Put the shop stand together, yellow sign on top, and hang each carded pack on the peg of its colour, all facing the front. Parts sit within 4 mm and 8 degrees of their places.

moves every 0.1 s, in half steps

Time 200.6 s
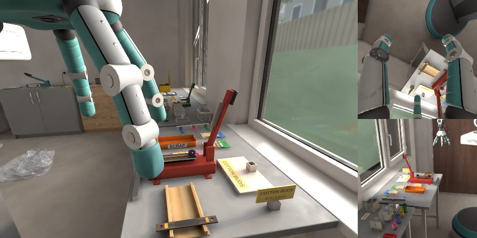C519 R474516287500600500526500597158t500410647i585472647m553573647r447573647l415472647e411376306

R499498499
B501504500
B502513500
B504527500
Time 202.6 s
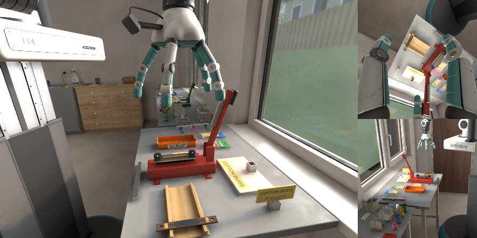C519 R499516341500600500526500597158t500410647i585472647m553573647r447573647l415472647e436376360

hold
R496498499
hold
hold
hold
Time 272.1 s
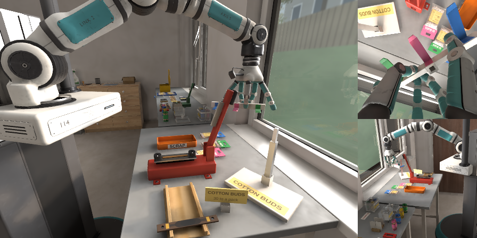C519 R569542412498600496540505591007t500488646i589471645m506510646r494509646l405469643e474454390

R552486409500518494500
R545490405500520494500
R532490398500522494500
R518486396501522496500
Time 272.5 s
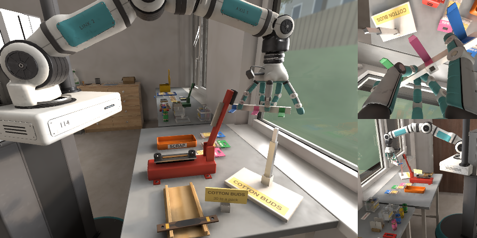C519 R579540392501600496554503584007t500488646i589471645m507510646r493509646l405469643e478458381

R505484395503522497500
R492482394504524498500
R482480396504526501500
R474482399506526503500
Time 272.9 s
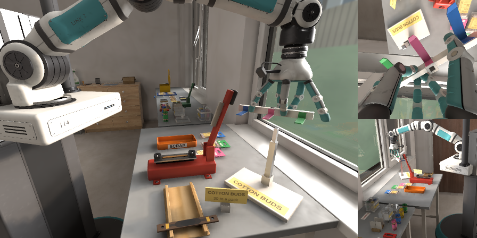C519 R579537369501600499568500573007t500488646i589471645m507510646r493509646l405469643e477455371

R470492409506522503500
R471500426504518501500
R480512457501512501500
R491520483
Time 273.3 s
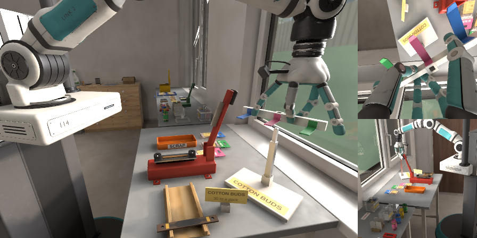C519 R573537354500600502578499563007t500488646i589471645m507510646r493509646l405469643e474451364

R497516497
R499504499500500500500
hold
hold
R496498499
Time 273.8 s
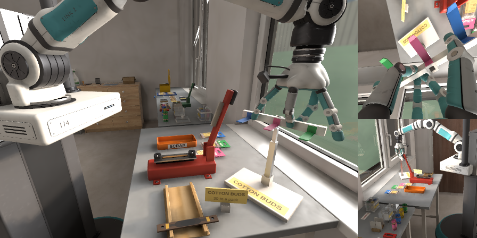C519 R573540354500600502578499563007t500488646i589471645m507510646r493509646l405469643e475452363

R494502497501500499500
R494506497
R494508497
R497510497
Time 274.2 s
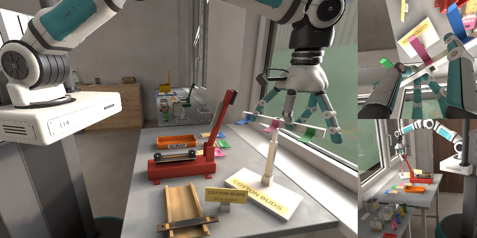C519 R573541354500600502578498563007t500488646i589471645m507510646r493509646l405469643e475452363

R499510499
R499508499
R497508500
R496508499
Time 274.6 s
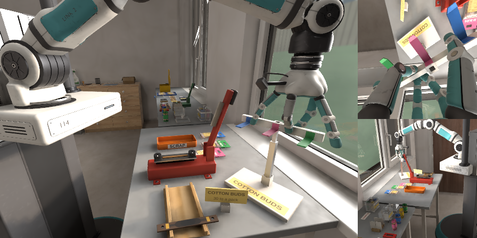C519 R573544354500600502578498563007t500488646i589471645m507510646r493509646l405469643e475453363

R496508499
R499508499
R499510499
R497510500m491478484r509476482
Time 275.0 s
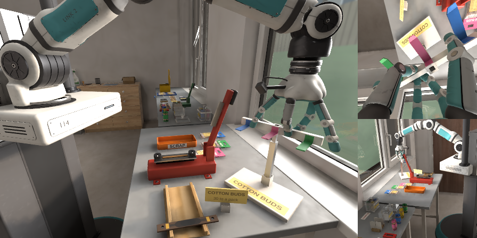C519 R573546354500600502578498563007t500488646i589471645m507510646r493509646l405469643e476453363

R496508499
R496508499
R497508497
R499510499
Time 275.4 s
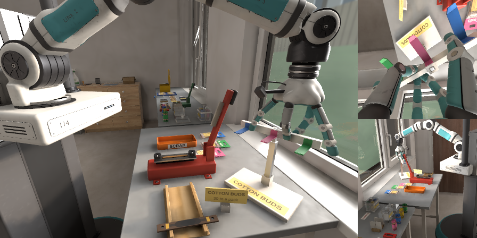C519 R573549354500600502578498563007t500488646i589471645m507510646r493509646l405469643e476454363

R499508499
R497508500
R496508499
R497508497
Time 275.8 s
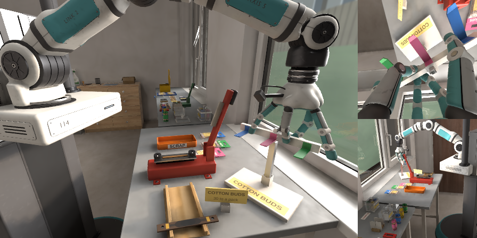C519 R573551354500600502578499563007t500488646i589471645m507510646r493509646l405469643e477455363

R499506499
R499504499
hold
hold
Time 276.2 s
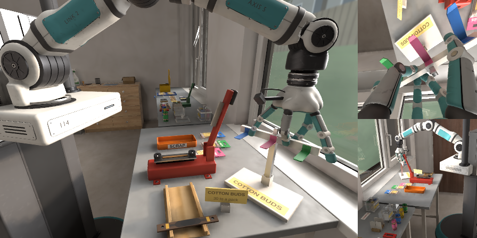C519 R573553354500600502578498563007t500488646i589471645m507510646r493509646l405469643e477456363

hold
R497498500t500515491m495488493r505487492
R497500500t500501500m500499500r500499500
Rt500499500m500501500r500501500
Rm500501499
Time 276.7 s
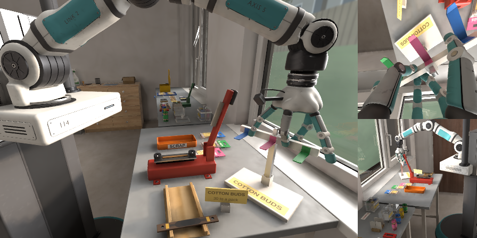C519 R573553354500600502578498563011t500485647i589471645m507511647r493511647l405469643e477456363

Rt500500499m501500499r499500499
Rt500500499m501500499r499500499
Rt500496499i502499499m503504500r496504500l499500499
Rt500493499i512496493m505506500r494507500l491497494
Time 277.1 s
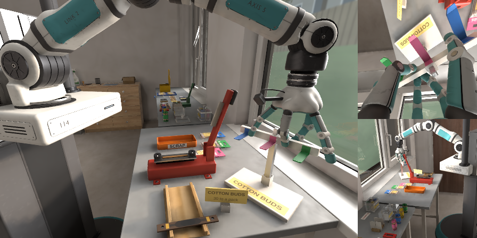C519 R573553354500600502578498563016t500483646i590471645m509513646r491513646l405469643e477456363

Rt500494500i516495491r495506500l490497493
R497490497t500498501i516495490m503503501r498503501l490497493
R497476497i513496490m501501501l492498494
R492462485500494497500i509497493l493497493
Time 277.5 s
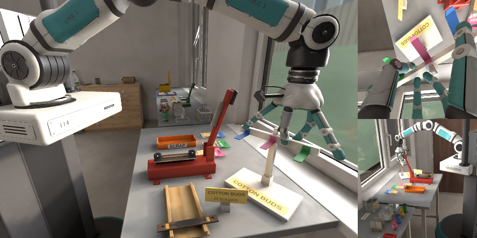C519 R573550353500600502578498563026t500479647i608465633m513517646r487517647l392465634e477455363

R482456464498484496500i506498495l495498495
R460464446498474496500
R437484438498464496500l498499498
R419504449499460499500
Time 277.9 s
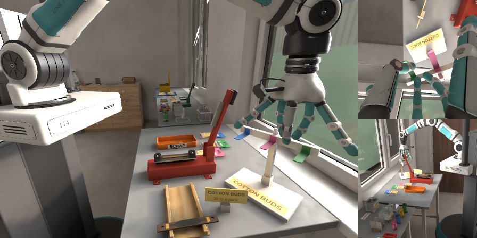C519 R563545342503600502562497578026t500479647i613464630m512517647r488517647l392465634e469445359

R407518468499460501500
R405532482499460501500
R408546490499460501500i500500499
R413556493497462503500
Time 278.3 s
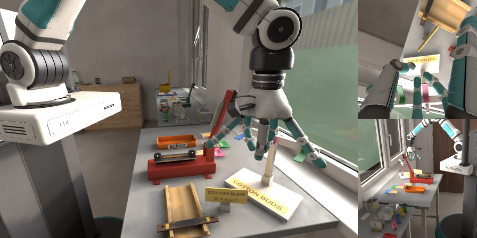C519 R543553339502600501536498593026t500479647i611464631m512517647r488517647l393465634e460436358

R418562500497462503500
R429562502497466503500
R445560503500474503500i502499498
R465550503500484503500i502499498
